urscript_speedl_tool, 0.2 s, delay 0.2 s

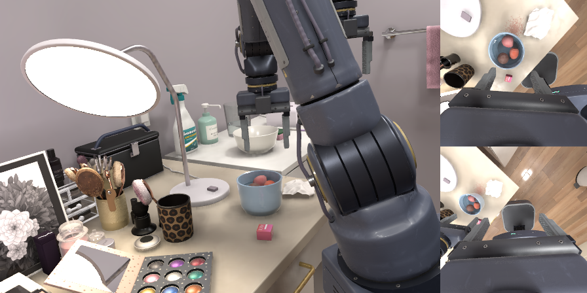R 276 91 861, 0 100 0, 99 0 15, 110. L 81 225 787, 0 100 0, 99 0 -12, 76. Camera 396, -3 27 96, 99 11 0

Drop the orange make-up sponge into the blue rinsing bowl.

speedl(in_tool([0.000, 0.000, 0.000, 0.00, 0.00, 0.00]), a=5) # right
rq_move(0) # right
speedl(in_tool([-0.001, 0.002, -0.006, 0.00, 0.00, 0.00]), a=5) # left
rq_move(0) # left
